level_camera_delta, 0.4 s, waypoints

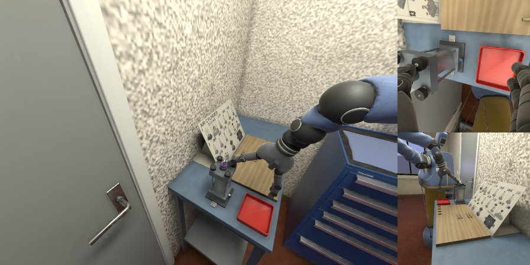R 204 447 366, -30 93 19, 79 36 -49, 152, tips 0 -94 176, 15 91 178, -15 91 178. Base. Camera 619, 0 55 83, 100 0 0

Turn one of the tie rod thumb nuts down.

R514494518499501499500t500500500i500500500m500500500 B500500500
